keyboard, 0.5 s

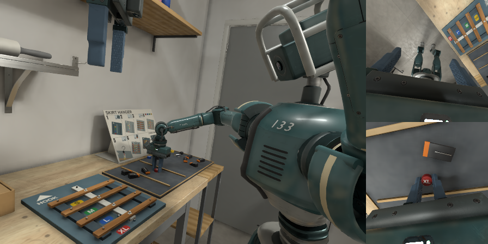R -81 403 1014, 0 100 1, -90 0 43, 23. L -125 -30 351, 0 100 0, -9 0 100, 110. Base. Camera 425, 2 15 99, 99 -13 0

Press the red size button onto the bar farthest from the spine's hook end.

R> a1 r42 s12 e4 x9
